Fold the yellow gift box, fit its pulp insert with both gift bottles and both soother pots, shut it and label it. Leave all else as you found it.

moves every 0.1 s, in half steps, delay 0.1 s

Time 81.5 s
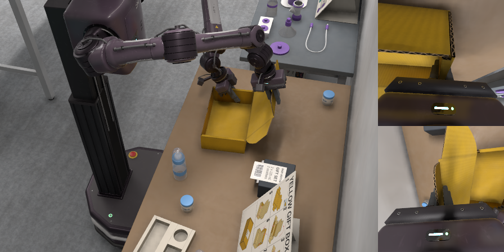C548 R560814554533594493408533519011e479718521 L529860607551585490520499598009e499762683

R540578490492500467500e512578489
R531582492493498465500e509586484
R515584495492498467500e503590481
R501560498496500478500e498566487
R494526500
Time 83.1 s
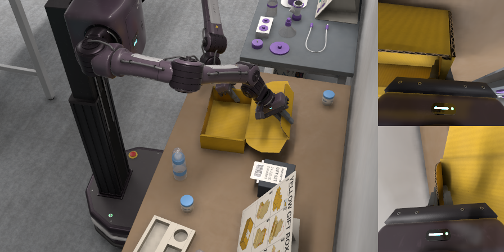C548 R572837551565575486427566515010e481741517 L529860607551585489521500598009e499762683

R478564510495498475500e491568492
R479548508497498482500e493550496
R484516510500498497500e495520496
R496470510505496512500e496492489
R506438508507496525500
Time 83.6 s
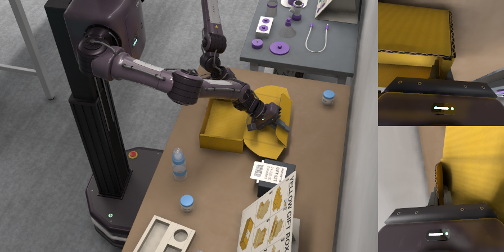C548 R570847551575564483437576514011e480752515 L529860607551585489522499598009e499762684

R501418508506498529500
R491414508506498529500
R476414506508500531500 L500508500502500501500
R464416508506500529510e499444502 L499508502502500501515
R459416507504500522500
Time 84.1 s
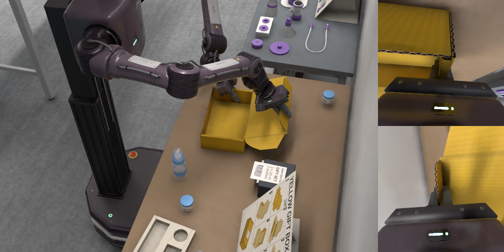C548 R569827552556582489419557517010e479741512 L529860607551585490521499598009e499763683

R459414507502500515520
R461410505502500513500
R465414504502502510500
R475448505
R489482501500500503500
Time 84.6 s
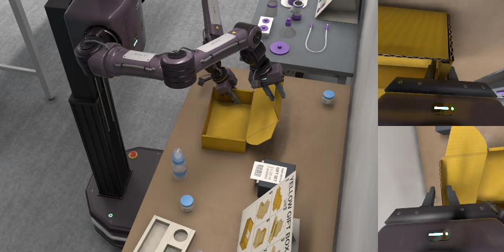C548 R558804554543590491412544519030e477728510 L529860607550586490521499598024e499763683

L500502500
hold
R497498500 L500502500
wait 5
R497498500
hold
hold
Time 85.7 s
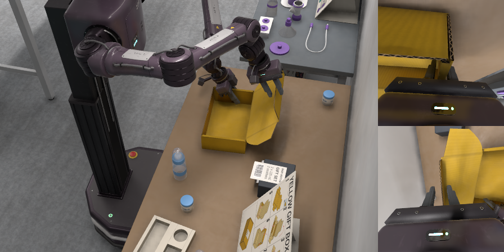C548 R557802555542591492411542519030e477726509 L529860607550586490521499598024e499763683

hold
R471484464495502493503 L483460501500500503500e500486506
R443472429491504486504 L466418505501500508500e499474513
R429466414490504484500 L458396503502500510500e504468511
R429468414491504486506e437482429 L457398507502504510500e501464514
R431470418494506489500e432470438 L463414527500520506500
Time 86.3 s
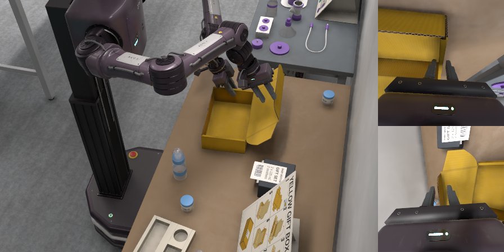C548 R548797543548586486416550518034e468724496 L523847608545589490521500598024e499758686

R431478424498508493500e425478440 L468434549500538503500
R426486430501508498500 L471450560499550502500
R419494432507508504504 L474460560497554500500
R415502433515510508500 L474464557497554497500
R412510434519510511500 L474464554495556496500
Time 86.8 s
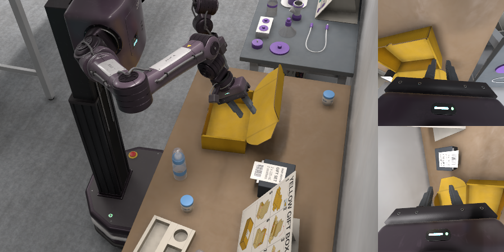C548 R528792521552584482419555523040e445721478 L515829620536590475554502584024e482748709

R411516438522510517500 L474466554497556497500
R410520442525512520504 L473466556497554497500
R411520444528512519500 L474466557496554499500
R408518444528512519500 L475468556496552499500
R408518444525512520500 L482482535498532499500
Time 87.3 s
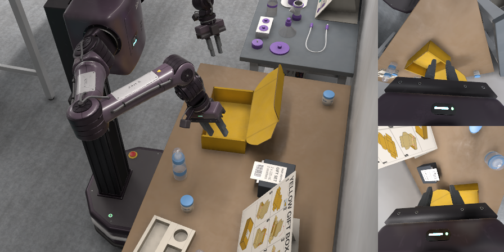C548 R503796505538593498416535542044e415733468 L508820635520588457589502546024e453742725

R414518446524510518504
R438518456519508514500 L498500499
R461514469511504509500
R470512476506502508500 L500500500500500500500
R470510479505502507500
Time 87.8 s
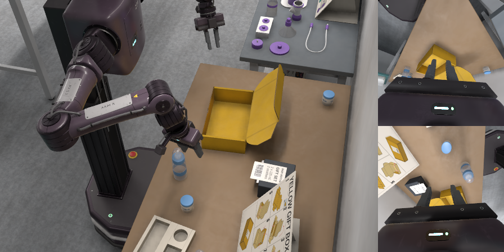C548 R484801492525596514417514554048e396742468 L506817639514588454594502533024e447741726

R469510478506502505500e480496504 Le503502500
R459520462506502508503e476492506 Le503504500
R446536440504502511500e473492506 L499498502e503504500
R445548426501498511500
R452556421496496510505e489486504 Le503502500
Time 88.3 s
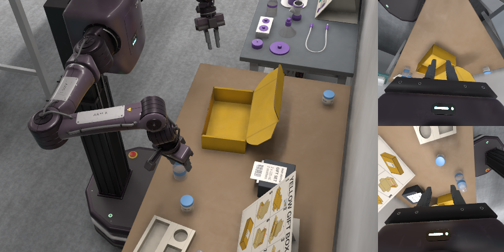C548 R474807481517597519417504556048e389741470 L506818640514588454594502533024e447742726

R459562422491494508500e500486500 Le503504500
R462564422488492508500
R465562419486492507500
R465562419486490507500
R465564419485490508500
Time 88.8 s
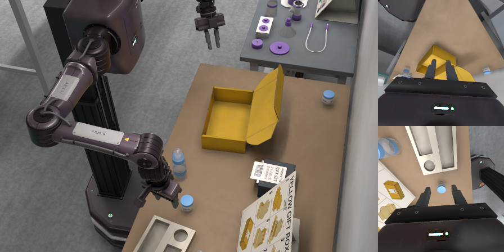C548 R463824459508599513414501550053e388739470 L506818639514588454594502533024e447742726

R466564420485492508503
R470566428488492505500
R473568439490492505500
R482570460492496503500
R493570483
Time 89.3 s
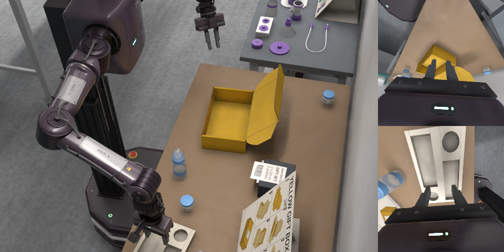C548 R454843438501600502410500543053e395741469 L506817639514588454594502533024e447742726

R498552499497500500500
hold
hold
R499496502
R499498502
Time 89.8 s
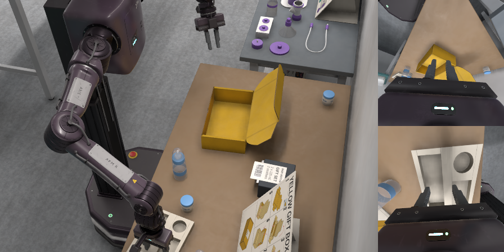C548 R453854436500600500409500542056e400743468 L506817639514588454594502533024e447742726

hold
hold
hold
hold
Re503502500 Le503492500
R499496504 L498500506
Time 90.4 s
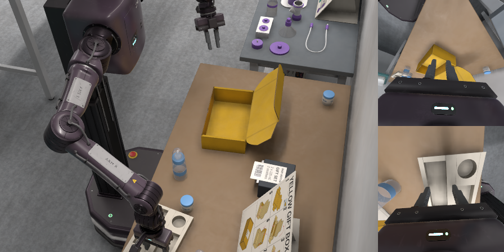C548 R453854436500600500409500542056e400743468 L506817639514588454594502533024e447742726

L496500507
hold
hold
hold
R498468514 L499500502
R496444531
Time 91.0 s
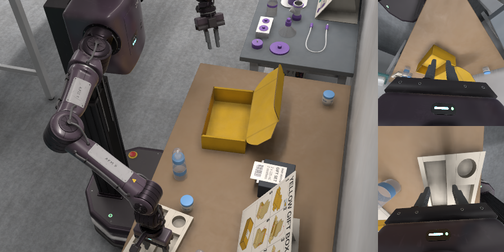C548 R453854436500600500409500542056e400743468 L506817640514588454594502533024e447741726

R492460554
R488494569500502500500
R492528552
R496546523
R499534507
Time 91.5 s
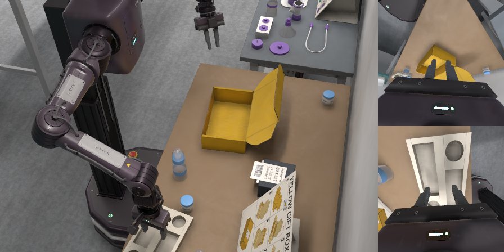C548 R451849449500600500410500543056e392740469 L506817640514588454594502533024e447741726

hold
hold
hold
hold
hold
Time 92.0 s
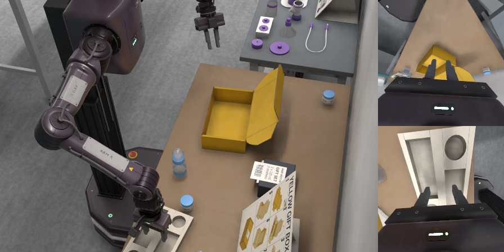C548 R451853449500600500410500543056e394741469 L506818640514588454594502533024e447741726

R500516500
R499532502
R499538502500502500500
R497534500
R499520502
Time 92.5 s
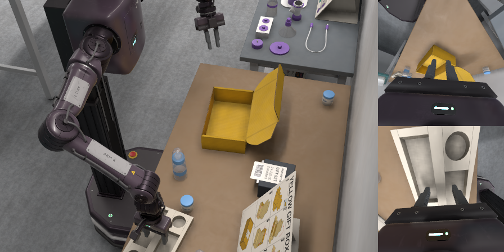C548 R451859449500600500410500544056e397742468 L506818640514588454594502533024e447741726

hold
hold
R499498502501500498460
R499498502
hold
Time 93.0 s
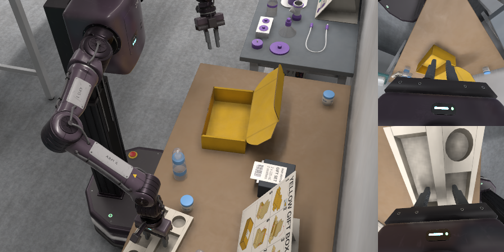C548 R451862449500600501410500544056e398743468 L506818640514588454594502533024e447741726

hold
hold
hold
hold
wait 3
R499452502
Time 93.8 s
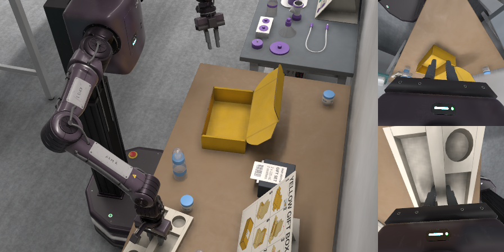C548 R451862449500600501410500544024e398743468 L506818640514588454594502533024e447741726

R499408507e454480507
R500398527503502497500e447484512
R506408551507506495500 Le504498501
R512422571511508494500
R516434585514508493500
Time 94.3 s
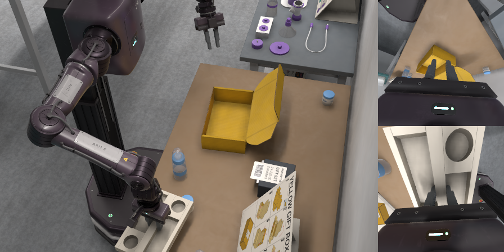C548 R452842455503600503411501546024e387739471 L506817640514588454594502533024e447742726

R517440592515510492500e471502512
R517440592515510492500
R516442594515510492500
R519444594514508493500
R525448593511504494500
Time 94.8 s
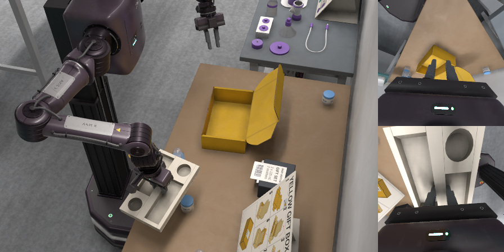C548 R457826479511598515416502554024e379737474 L506818640514588454594502533024e447742726

R533454593507502495500
R542464592504498498500
R550474589500492500500
R557484584495488503500
R562490581490486505500
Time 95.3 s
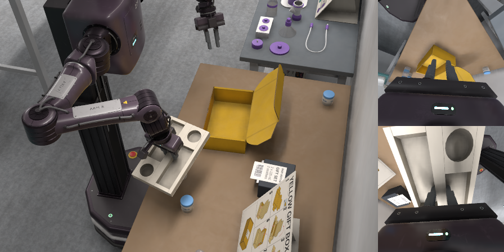C548 R468815504514597519416502554024e388739470 L506818640514588454594502533024e447742726

R563496579488484505500
R565498578486482507500e662502506 Le501502498
R565500578486480507500e662478525 Le501504498
R565500578486482507500e653460544
R562508581488484505500e639452560 Le506494500
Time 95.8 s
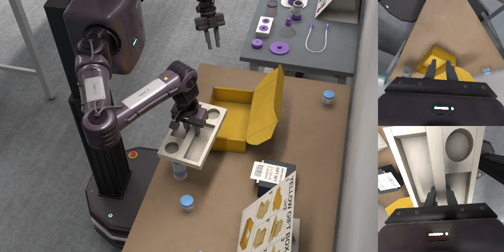C548 R486814526505599510408501539024e430740469 L506818640514588454594502533024e447742726

R561514580489484504500e627448574
R555524580493486502500e609450582
R549536580496490502500e595456591
R546542581497492500500e584478592
R545546579500494500500e571508583
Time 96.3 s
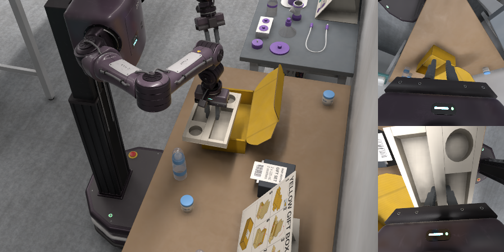C548 R503820548500600501404500527024e463727490 L506818640514588454594502533024e446742726

R541552578501494498500e561528580
R538554578e554536581
R536554580501496498500e547538583
R536550574501496498500
R521530545
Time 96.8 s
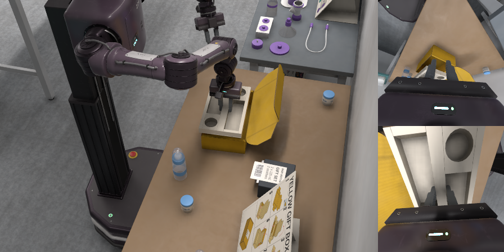C548 R515834570500600500402500522024e479733513 L506818640514588454594502533024e446742726

R504508514501498498500
hold
hold
hold
hold
